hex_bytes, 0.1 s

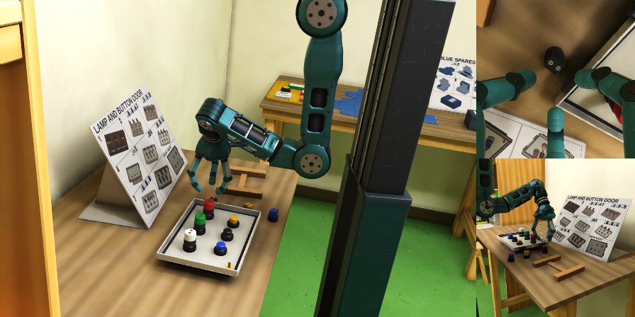R -21 619 1160, -1 100 -1, -14 -1 -99, 44, tips 0 -31 152, 26 15 153, -26 15 152. Base. Camera 696, 4 42 91, 100 -9 0

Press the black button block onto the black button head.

8217DC851800801841B2E800800800800800800800800800800800800
